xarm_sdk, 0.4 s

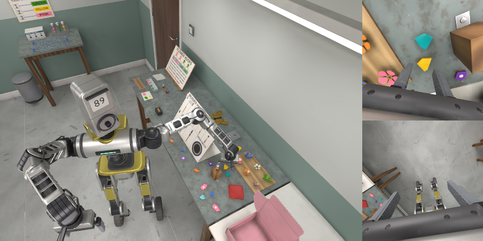R 488 -33 466, 0 0 -100, 0 -100 0, 110. L 45 680 34, -14 4 -99, -28 -96 1, 47. Base. Camera 775 267 1296, -68 10 -73, 14 99 0
right.set_servo_cartesian([488.0, -32.7, 466.2, -180.0, 0.0, -0.1])
right.set_gripper_position(850)
left.set_servo_cartesian([44.7, 680.3, 34.2, 179.7, 8.1, -16.5])
left.set_gripper_position(363)
base.move(0.0, 0.0, 0.0)

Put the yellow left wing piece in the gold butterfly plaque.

right.set_servo_cartesian([488.3, -32.3, 466.1, -180.0, 0.0, 0.0])
left.set_servo_cartesian([44.2, 680.2, 42.7, 179.9, -0.1, -16.5])
